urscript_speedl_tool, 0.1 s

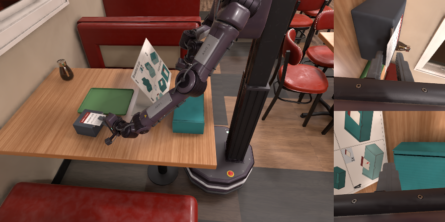R 42 674 928, -37 93 4, 92 37 -10, 0. L -357 755 729, -79 25 56, -25 -97 7, 22. Base. Camera 835, -3 69 72, 100 4 0

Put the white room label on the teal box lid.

speedl(in_tool([0.000, 0.000, 0.000, 0.00, 0.00, 0.00]), a=5) # right
rq_move(255) # right
speedl(in_tool([0.000, 0.000, 0.000, 0.00, 0.00, 0.00]), a=5) # left
rq_move(254) # left
set_base([0.000, 0.000, 0.00])
